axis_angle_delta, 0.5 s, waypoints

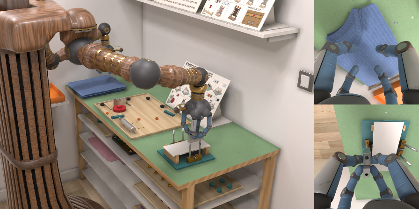R 473 -575 158, 0 0 -100, 82 57 0, 23, tips 0 -22 177, 21 2 178, 1 21 177, -20 -2 178. L 665 507 137, 0 0 -100, 0 -100 0, 70, tips 0 45 179, 45 0 179, 0 -45 179, -45 0 179. Base. Camera -706 -1751 1030, 57 71 -40, 78 -62 1

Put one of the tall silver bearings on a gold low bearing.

right position: -0.2 0.1 -0.8; rotation: 0.05 -0.99 0.13 0.1; gripper: 0.8; thumb: 0.1 1.0 -0.5; index: -1.6 -1.2 -0.9; middle: -1.1 -1.3 -0.7; ring: 1.4 1.1 -0.7
left gripper: 7.0; thumb: 0.0 0.0 0.0; index: 0.0 0.0 0.0; middle: 0.0 0.0 0.0; ring: 0.0 0.0 0.0
base: 0.0 0.0 0.0
